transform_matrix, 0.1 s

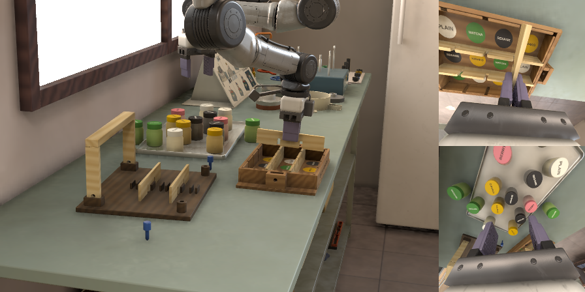R 280 -160 199, 0 0 -100, -47 -88 0, 59. L -54 -75 84, 5 1 -100, 28 -96 0, 5. Base. Camera -806 1523 539, 50 -83 -27, -85 -52 2
right matrix: 0.883 -0.470 0.002 0.280 -0.470 -0.883 -0.004 -0.160 0.004 0.003 -1.000 0.199; gripper: 0.059
left matrix: 0.959 0.279 0.048 -0.054 0.279 -0.960 0.013 -0.075 0.050 0.001 -0.999 0.084; gripper: 0.005
base: 0.000 0.000 0.000

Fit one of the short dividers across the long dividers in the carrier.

right matrix: 0.883 -0.470 0.002 0.280 -0.470 -0.883 -0.004 -0.160 0.004 0.003 -1.000 0.198
left matrix: 0.959 0.280 0.048 -0.054 0.279 -0.960 0.013 -0.076 0.049 0.001 -0.999 0.081; gripper: 0.000
